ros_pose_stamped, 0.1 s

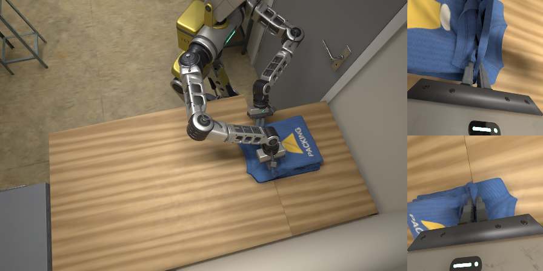R 552 -341 86, 38 -17 -91, -67 -72 -15, 8. L 419 -204 83, 38 -47 -80, -72 -69 7, 10. Base. Camera 430 -784 1223, -18 33 -93, 85 52 3
right_pose: {position: {x: 0.5519, y: -0.3414, z: 0.0857}, orientation: {x: 0.903, y: -0.372, z: 0.214, w: 0.004}}
right_gripper: {position: 0.0075}
left_pose: {position: {x: 0.4194, y: -0.2042, z: 0.0832}, orientation: {x: 0.877, y: -0.361, z: 0.279, w: 0.154}}
left_gripper: {position: 0.0097}
base: {forward: 0.0000, left: 0.0000, turn_left: 0.000}

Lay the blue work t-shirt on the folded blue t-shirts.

right_pose: {position: {x: 0.5486, y: -0.3459, z: 0.0827}, orientation: {x: 0.905, y: -0.372, z: 0.207, w: 0.008}}
right_gripper: {position: 0.0056}
left_pose: {position: {x: 0.4160, y: -0.2077, z: 0.0802}, orientation: {x: 0.878, y: -0.360, z: 0.275, w: 0.156}}
left_gripper: {position: 0.0051}
